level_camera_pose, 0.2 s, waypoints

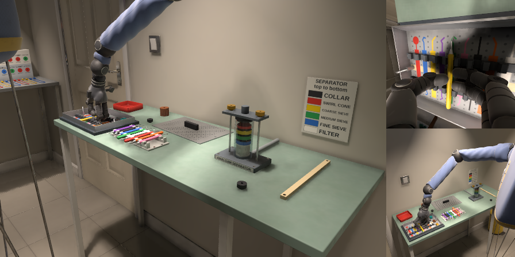R -468 402 1356, -25 94 24, 67 35 -66, 6, tips 0 -16 159, 15 13 160, -15 13 160. Base. Camera 1267, 0 32 95, 100 0 0
R383600589475594524567535434006t500500500i500500500m500500500 B500500500

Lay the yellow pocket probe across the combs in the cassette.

R383601589475594524567535434011t500498500i500503500m500502500
